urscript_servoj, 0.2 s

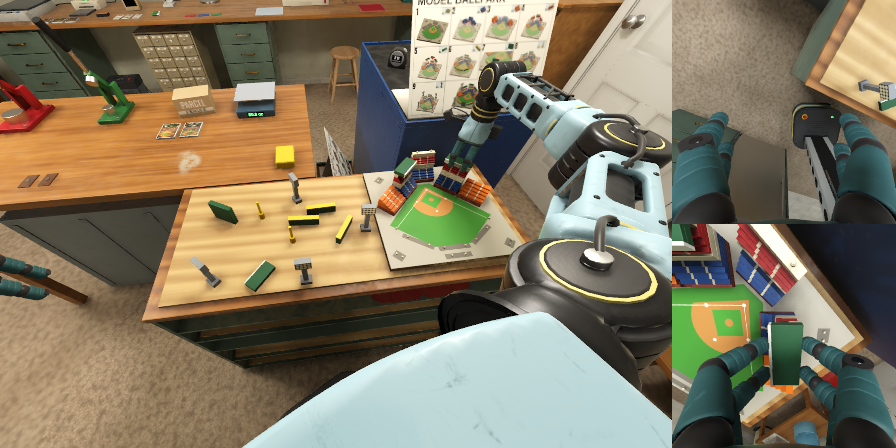R joints 69 78 -70 54 87 -87 44, 415 -650 118, 0 0 -100, 37 -93 0, 30, tips 19 -21 130, 19 25 131, -19 24 131, -19 -22 130. L joints 72 58 -50 101 -96 115 -52, 467 307 247, 0 0 -100, 0 -100 0, 112, tips 19 66 131, 19 -66 131, -19 -66 131, -19 66 131. Torso joints 686. Base. Head -32 53. Camera 115 -39 579, 51 -32 -80, -53 -85 0
servoj([1.2089, 1.3666, -1.2219, 0.9491, 1.5151, -1.5261, 0.7674]) # right
rq_move(187) # right
set_thumb([0.019, -0.021, 0.130]) # right
set_index([0.019, 0.025, 0.131]) # right
set_middle([-0.019, 0.024, 0.131]) # right
set_ring([-0.019, -0.022, 0.130]) # right
servoj([1.2506, 1.0094, -0.8742, 1.7615, -1.6671, 2.0145, -0.8998]) # left
rq_move(0) # left
set_thumb([0.019, 0.066, 0.131]) # left
set_index([0.019, -0.066, 0.131]) # left
set_middle([-0.019, -0.066, 0.131]) # left
set_ring([-0.019, 0.066, 0.131]) # left
set_torso([0.686])
set_base([0.000, 0.000, 0.0000])
set_head([-0.5596, 0.9184])

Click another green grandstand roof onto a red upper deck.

servoj([1.2263, 1.3803, -1.2113, 0.9776, 1.5047, -1.5542, 0.7652]) # right
rq_move(167) # right
set_thumb([0.019, -0.029, 0.130]) # right
set_index([0.019, 0.032, 0.131]) # right
set_middle([-0.019, 0.031, 0.131]) # right
set_ring([-0.019, -0.029, 0.130]) # right
servoj([1.2508, 1.0122, -0.8723, 1.7652, -1.6647, 2.0152, -0.8985]) # left
set_base([0.000, 0.000, -0.0002])
set_head([-0.5579, 0.9186])
